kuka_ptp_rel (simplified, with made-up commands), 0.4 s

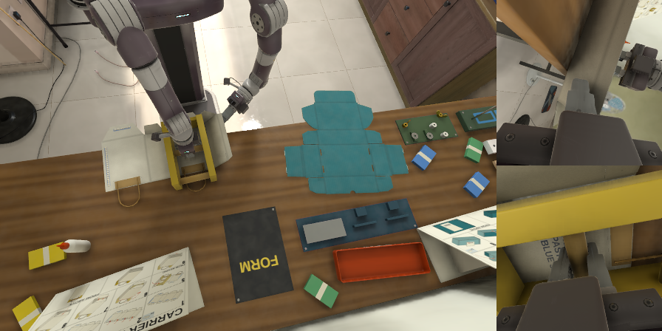R joints -21 66 27 57 1 29 -69, 498 -15 34, 1 1 -100, 100 0 1, 23. L joints 27 69 57 60 -83 -73 84, 406 130 44, 51 -81 -31, 18 -25 95, 0. Torso joints 830. Base. Camera 875 43 907, -29 16 -94, 26 96 8

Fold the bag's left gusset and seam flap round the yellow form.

R: PTP_REL {A1 -0.03, A2 -0.05, A3 0.03, A4 0.04, A5 -0.03, A6 -0.04, A7 0.05}
R: GRIP(13.4)
L: PTP_REL {A1 -9.75, A2 -9.11, A3 -3.26, A4 4.97, A5 -0.07, A6 10.05, A7 7.80}
